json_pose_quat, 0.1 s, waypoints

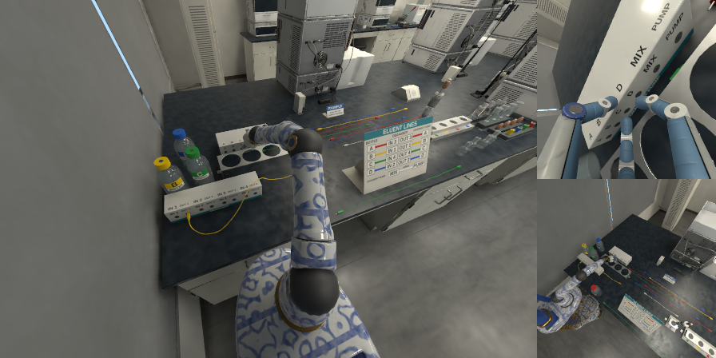R 820 -62 105, 75 -2 -66, -66 0 -75, 30, tips 0 -23 147, 20 11 147, -20 12 147. Base. Camera 13 124 722, 62 -23 -75, -35 -94 0
{"arm": {"position": [0.820, -0.062, 0.105], "rotation": [0.285, -0.643, 0.647, -0.296], "gripper": 0.030, "thumb": [0.000, -0.023, 0.147], "index": [0.020, 0.011, 0.147], "middle": [-0.020, 0.012, 0.147]}, "base": [0.000, 0.000, 0.000]}

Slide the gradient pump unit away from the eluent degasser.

{"arm": {"position": [0.822, -0.062, 0.104], "rotation": [0.285, -0.647, 0.642, -0.295], "gripper": 0.028, "thumb": [0.000, -0.020, 0.147], "index": [0.017, 0.010, 0.147], "middle": [-0.017, 0.010, 0.147]}}
